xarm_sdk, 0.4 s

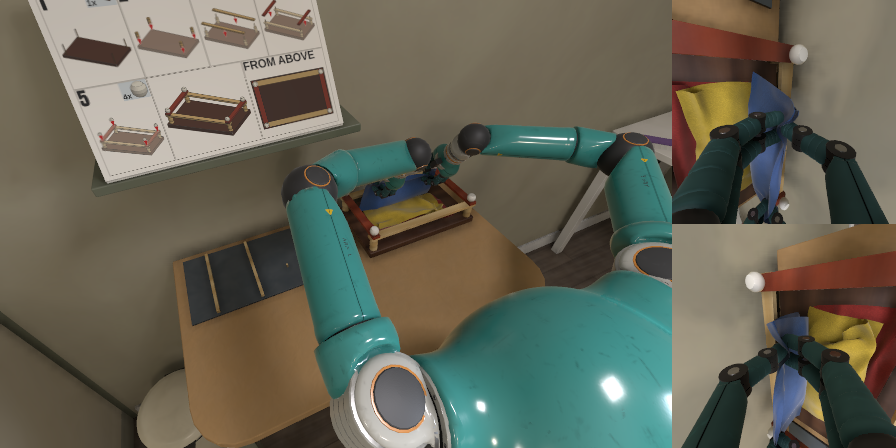R 654 -218 116, 58 2 -81, -81 -6 -58, 0, tips 0 -5 147, 12 6 148, -12 6 147. L 657 -53 130, 63 3 -77, 77 4 63, 0, tips 0 5 143, 12 -8 145, -12 -9 145. Base. Camera -29 322 719, 68 -24 -69, -36 -93 -3
right.set_servo_cartesian([654.1, -217.9, 115.9, -144.3, -1.0, -86.7])
right.set_gripper_position(0)
right.move_thumb(0.0, -4.8, 146.9)
right.move_index(11.5, 6.1, 148.2)
right.move_middle(-11.5, 5.6, 147.4)
left.set_servo_cartesian([656.8, -53.1, 129.8, 140.8, 0.4, 92.7])
left.set_gripper_position(0)
left.move_thumb(0.0, 4.5, 142.8)
left.move_index(11.5, -8.1, 144.8)
left.move_middle(-11.5, -8.6, 145.2)
base.move(0.0, 0.0, 0.0)

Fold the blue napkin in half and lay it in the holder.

right.set_servo_cartesian([654.1, -218.0, 115.7, -144.3, -1.0, -86.7])
right.move_thumb(0.0, 12.3, 138.3)
right.move_index(11.5, -8.5, 141.5)
right.move_middle(-11.5, -6.5, 142.0)
left.set_servo_cartesian([656.5, -53.0, 129.7, 140.8, 0.4, 92.7])
left.move_thumb(0.0, -1.6, 139.9)
left.move_index(11.5, -2.5, 142.5)
left.move_middle(-11.5, -2.2, 142.6)
base.move(-0.1, 0.0, 0.0)
